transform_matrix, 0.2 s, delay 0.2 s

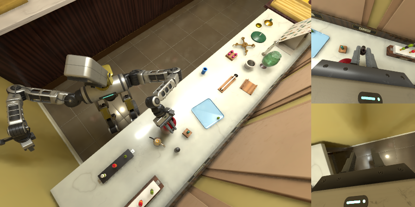R 236 -529 971, 13 -39 -91, -95 -31 0, 45. L 508 283 1089, 73 29 -62, 37 -93 0, 17. Base. Camera 618 96 1905, -33 18 -92, 41 91 4
right matrix: 0.282 -0.951 0.126 0.236 -0.868 -0.309 -0.388 -0.529 0.408 0.000 -0.913 0.971; gripper: 0.045
left matrix: 0.577 0.368 0.729 0.508 0.228 -0.930 0.289 0.283 0.784 0.000 -0.621 1.089; gripper: 0.017
base: 0.000 0.000 0.000

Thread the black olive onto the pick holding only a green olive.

right matrix: 0.282 -0.951 0.126 0.236 -0.868 -0.309 -0.388 -0.529 0.408 0.000 -0.913 0.970
left matrix: 0.595 0.287 0.750 0.505 0.177 -0.958 0.226 0.178 0.784 -0.002 -0.621 1.078; gripper: 0.015
